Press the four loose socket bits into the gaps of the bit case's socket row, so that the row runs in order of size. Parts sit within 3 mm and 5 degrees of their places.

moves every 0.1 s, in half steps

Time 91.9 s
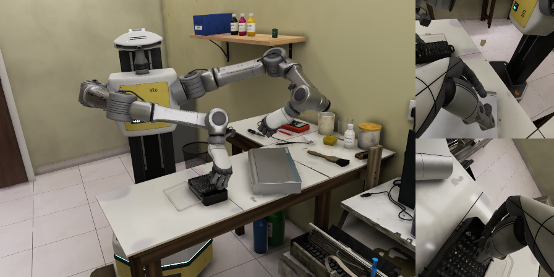C521 R499649522461591511543528414000t518542622i519560624m507548570r489546562e419580552 L558624587497574567594480526005t517465622i518433624m507454580r489457571e572563639

R498500498
R498498498
R498498498498500500500
R496496504486500495500
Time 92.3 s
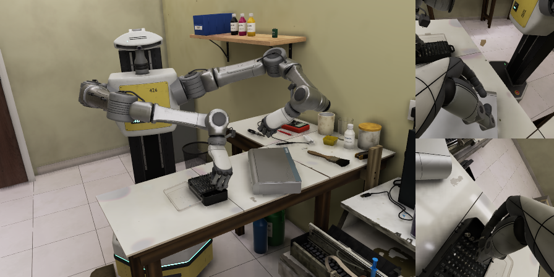C521 R499649521461592510543527414000t518542622i519560624m507548570r489546562e419580552 L558624587497574567594480526005t517465622i518433624m507454580r489457571e572563639

R494496508471500488500
R493496512465500484500
R491498515467500482500
R493500512473500486500e486494493
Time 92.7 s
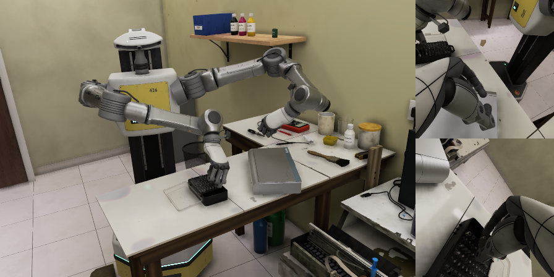C521 R498649523472595487544501410000t518542622i519560624m507548570r489546562e414578549 L558624587497574567594480526005t517465622i518433624m507454580r489457571e572563639

R494502508479500491500
R498500506490500495500
hold
R496498500500500500500
